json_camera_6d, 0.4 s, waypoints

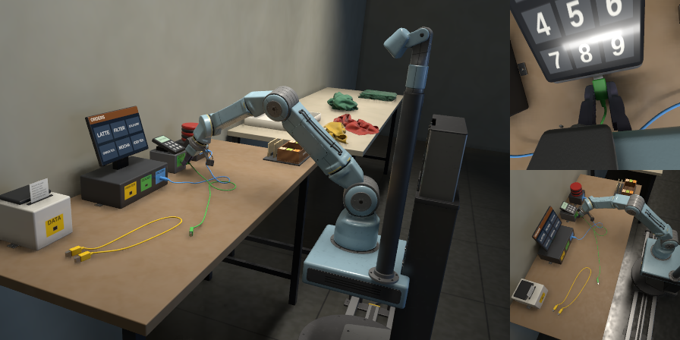R -275 -31 1786, -55 71 44, 38 -25 89, 16. Base. Camera 583, 6 -95 -31
{"arm": {"position": [-0.275, -0.031, 1.786], "rotation": [-0.740, -0.660, 0.131, 0.384, -0.254, 0.888], "gripper": 0.016}, "base": [0.000, 0.000, 0.000]}

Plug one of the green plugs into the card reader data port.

{"arm": {"position": [-0.285, -0.033, 1.790], "rotation": [-0.736, -0.666, 0.123, 0.380, -0.257, 0.888], "gripper": 0.009}, "base": [0.000, 0.000, 0.000]}
